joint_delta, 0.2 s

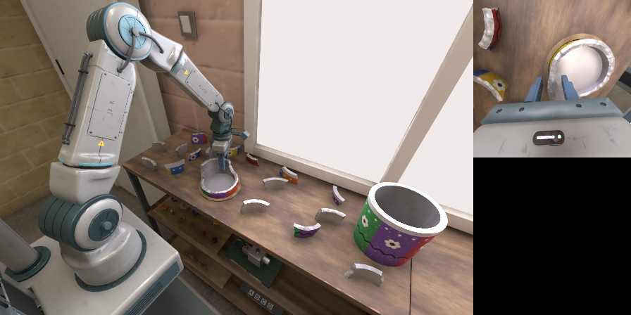R joints -16 32 -17 111 11 42 58, 518 15 54, -5 -2 -100, -91 -41 6, 38. Torso joints 462. Camera 35 -432 579, 63 50 -60, 61 -80 -2

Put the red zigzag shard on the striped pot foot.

R499498499499499502501500
